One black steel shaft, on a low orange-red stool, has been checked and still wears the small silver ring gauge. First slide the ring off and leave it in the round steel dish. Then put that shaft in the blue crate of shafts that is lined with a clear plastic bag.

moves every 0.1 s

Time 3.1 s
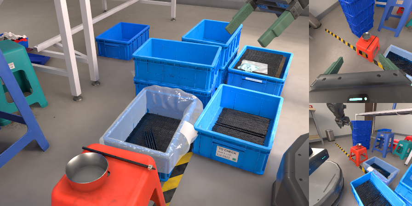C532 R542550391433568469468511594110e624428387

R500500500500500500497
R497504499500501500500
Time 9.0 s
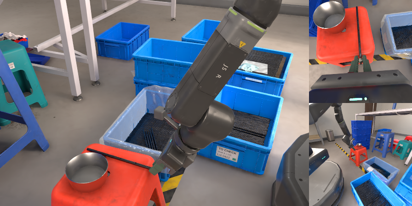C532 R496634377449584521538500593013e545492367

R513499495
R514500495
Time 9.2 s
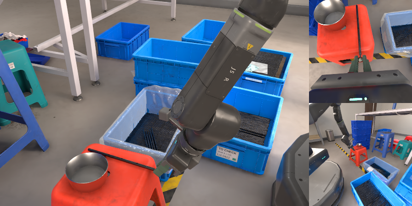C532 R499633376449584521538500593013e546491365

R514500495
R513500495
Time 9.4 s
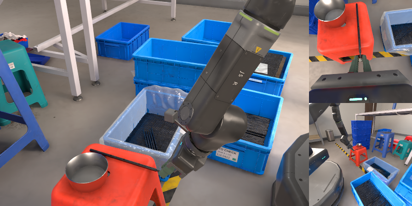C532 R502634375449583521538500593013e546491362

R511500496
R507500497
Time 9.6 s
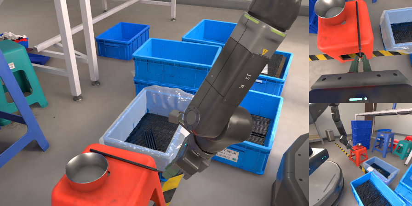C532 R504634374449584521538500593013e547491360

hold
hold
hold
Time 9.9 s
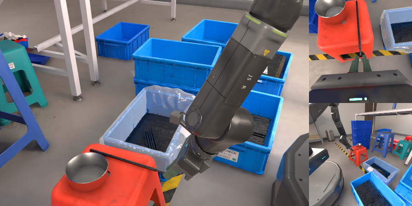C532 R504634373449584521538500593013e547491360

R499491501
R497481500
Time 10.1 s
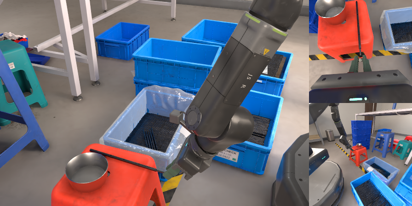C532 R504633373449584521538500593013e547490360

R492470500
R484465500500500501500
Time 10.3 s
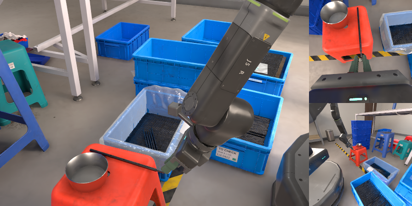C532 R503628373449583521538500593013e549484363

R470474499
R458487498500499501500
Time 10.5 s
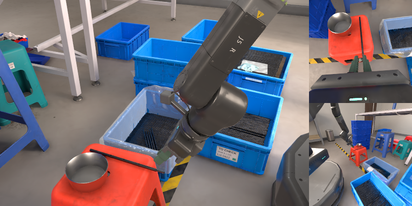C532 R496620373448583521538500592013e551480367

R452495498500499501500
R451498498500500502500
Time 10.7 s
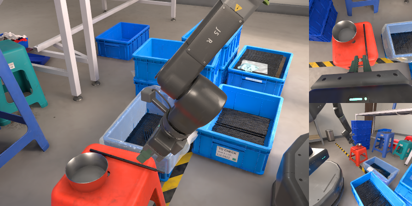C532 R485619373448583521538500593013e550482370

R451500498
R451500497
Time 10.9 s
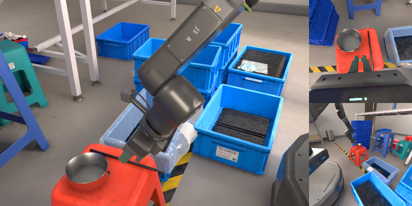C532 R474619372447582522538500592013e547487372

R451500498501499501500
R455500498501499502500
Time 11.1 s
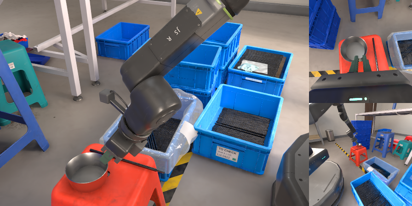C532 R463619372447582522538500593013e545492373

R465500498
R477500499
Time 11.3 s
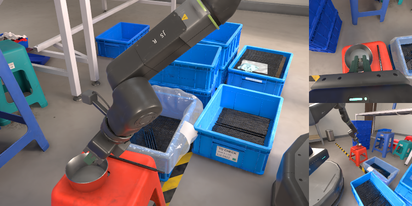C532 R457619372446581522538500593013e543497374

R489500500
hold
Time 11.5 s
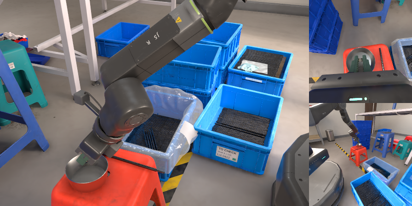C532 R452619372446581522537500593013e542499374

hold
hold
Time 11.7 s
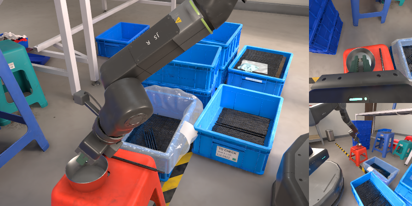C532 R452619372446581522537500593013e542499374

R499507500
R498516499
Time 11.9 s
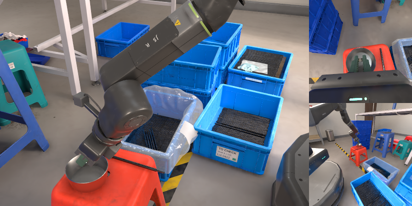C532 R452622372446581522537500593013e541500374

R498522499
R498523500
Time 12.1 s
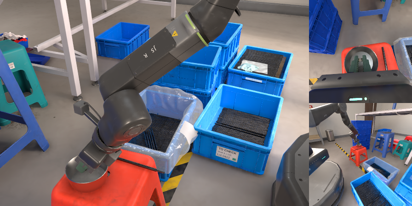C532 R451625371446581522537500593013e540505374

R500519500
R500512500
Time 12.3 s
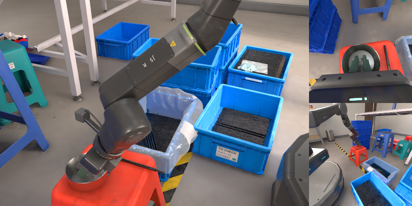C532 R451630371446581522537500593013e539509374

R500505500
R501501500
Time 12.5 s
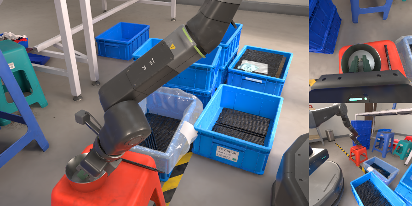C532 R451632371446581522537500593013e539510374

hold
hold
R501499500500500500511
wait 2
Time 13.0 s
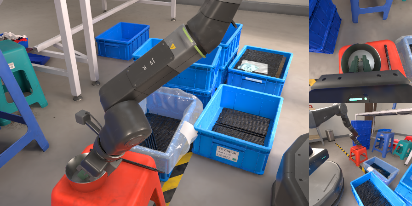C532 R451632371446581522537500593013e539510374

R500499500
hold
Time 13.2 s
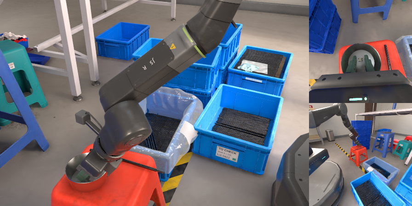C532 R451632371446581522537500593024e539510374

hold
R501498500
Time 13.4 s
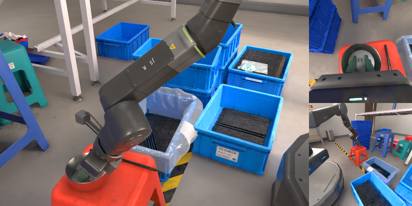C532 R451632371446581522537500593024e539510374

R501492501
R503483501
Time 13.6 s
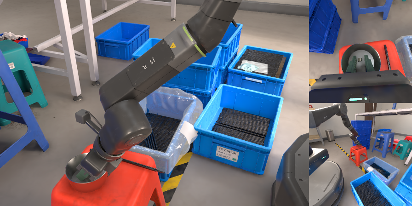C532 R451630371446581522537500593024e539509374

R507473504
R512468508
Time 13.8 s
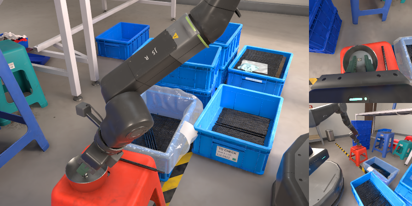C532 R452627372446581522537500593024e541503374

R523476515
R534488520500501500503
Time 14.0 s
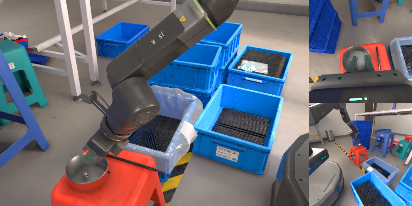C532 R457619375446581522537500593024e543496376

R538496522
R536499521
